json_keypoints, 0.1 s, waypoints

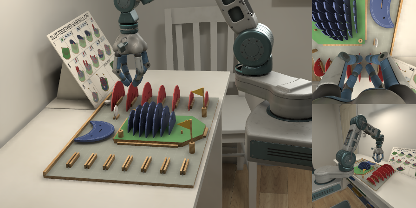R 586 -23 888, 0 1 -100, 83 -55 -1, 20, tips 0 -19 157, 19 0 157, 0 20 157, -20 0 157. Base. Camera -162 1407 1426, 39 -84 -36, -91 -41 -5
{"arm": {"points": [586.5, -24.2, 1007.8, 569.7, -11.8, 887.9, 603.0, -33.8, 887.6], "thumb": [0.0, -19.1, 157.1], "index": [19.3, 0.0, 157.2], "middle": [0.0, 19.8, 157.1], "ring": [-19.7, 0.0, 156.8]}, "base": [0.0, 0.0, 0.000]}

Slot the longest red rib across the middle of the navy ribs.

{"arm": {"points": [626.5, -58.9, 1002.6, 612.7, -44.8, 882.5, 646.2, -66.6, 882.8], "index": [19.9, 0.0, 157.2], "middle": [0.0, 19.9, 157.1], "ring": [-19.9, 0.0, 156.8]}}
